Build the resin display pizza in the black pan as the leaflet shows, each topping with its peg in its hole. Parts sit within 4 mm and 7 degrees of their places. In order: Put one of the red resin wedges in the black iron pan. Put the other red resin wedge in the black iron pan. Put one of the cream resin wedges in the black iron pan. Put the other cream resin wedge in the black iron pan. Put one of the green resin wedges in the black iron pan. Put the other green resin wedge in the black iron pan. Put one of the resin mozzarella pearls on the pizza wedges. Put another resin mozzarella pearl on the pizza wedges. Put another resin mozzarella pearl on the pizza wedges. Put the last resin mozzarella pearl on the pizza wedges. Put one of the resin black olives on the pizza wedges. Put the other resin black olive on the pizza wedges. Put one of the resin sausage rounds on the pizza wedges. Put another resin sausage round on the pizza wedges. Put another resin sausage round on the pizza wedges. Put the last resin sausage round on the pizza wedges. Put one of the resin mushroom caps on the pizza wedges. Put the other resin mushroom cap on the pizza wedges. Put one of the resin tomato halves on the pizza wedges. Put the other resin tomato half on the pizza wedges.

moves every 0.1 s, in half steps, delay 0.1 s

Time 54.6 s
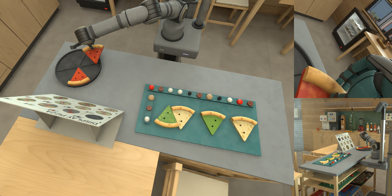C566 R417672410498600507475493597013t512527604i518552605m503552605e500616405

B500446500
B500447500
B500455500
B500468500
B500485500
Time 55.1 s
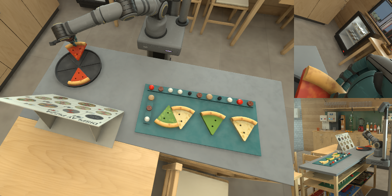C566 R392673416499600507475493597013t512527604i518552605m503552605e476616411

hold
hold
hold
hold
hold
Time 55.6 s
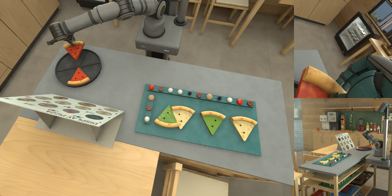C566 R391672416499600507475493597013t512527604i518552605m503552605e476616412

hold
R498522501498500499500
R498542501
R498546501500500500500
R499534498504500501500
R501526496
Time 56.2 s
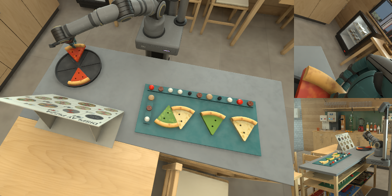C566 R391679416499600507475493597013t512527604i518552605m503552605e475618411

R502522494t503519493m501494498
R503518488498500499500
R504514485496500499500
R503512488488500497500
R501516496484500497500
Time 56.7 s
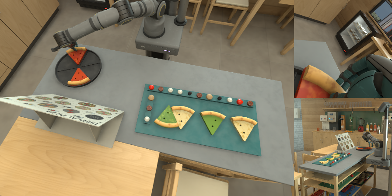C566 R392683414499600506475494597013t513527605i518552605m504552605e474620410

R499516502482500497500
R499514502484500497500
hold
hold
hold
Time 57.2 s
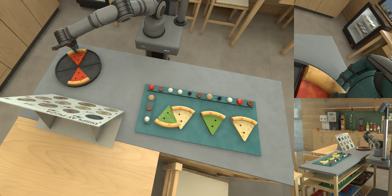C566 R391686414501600497475504597013t513527605i518552605m504552605e474618411

hold
Rt501510497i499494498m500497499
Rt501500500i500499500m500499500
Rt500499500i500501500m500501500
R500496500t500499500i500502500m500502500
R500490500t500499500i500502500m500503500
R500478500t500498500i500503500m500503500
R500464500t500491499i500508500m500508500
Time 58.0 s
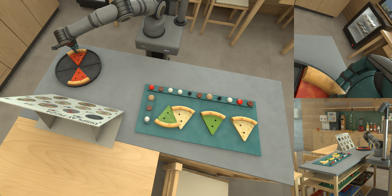C566 R391685414501600496475504597018t513524605i518555605m504555605e474618412

R503454497501498498500
R518452489500492500500t500494500
R538458478500482500500
R563474462500470500500
R583488451500460500500
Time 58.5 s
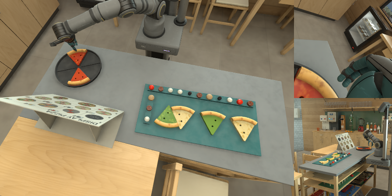C566 R396676411501600496467504594034t513516605i518562605m504562605e481610412

R593496444501454502500
R598498441501452502500
R601500440502452501500
R601500440500452500500
R600500442500452500500
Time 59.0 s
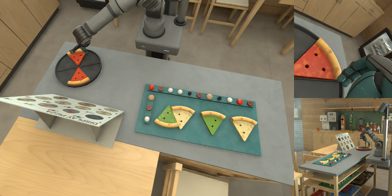C566 R414675400500600497440503580034t513516605i518562605m504562605e497600412

R598500441500452500500
R598500441500452500500
R598500441502452501500
R599500439502450501500
R599500439500450500500
